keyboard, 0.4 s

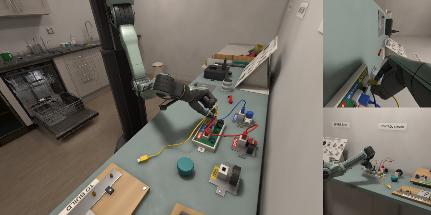R 202 386 507, 68 61 -41, 51 2 86, 5, tips 21 39 148, 21 73 150, 9 54 75, -13 52 67. Base. Camera 459, -3 56 83, 100 6 0

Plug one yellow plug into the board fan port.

> f6 s1 i1 e1 l1 x5 thumb 0 10 -4 index 2 -10 -4
